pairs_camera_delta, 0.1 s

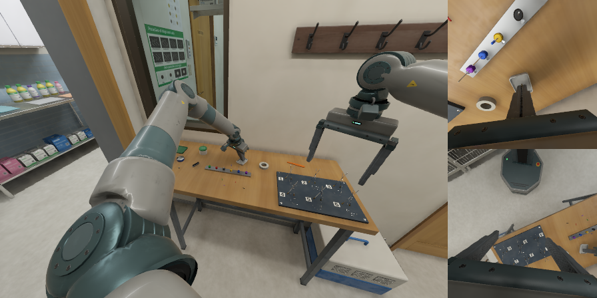R 332 56 450, 0 84 55, -68 -40 62, 128. L 122 62 966, 31 60 74, -68 -40 62, 2. Camera 609, 0 -84 -55

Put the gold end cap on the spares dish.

R: position x=+0 y=+0 z=+0 rotation rx=+0.1 ry=+0.0 rz=+0.0 | L: position x=+0 y=+1 z=+1 grip=-1
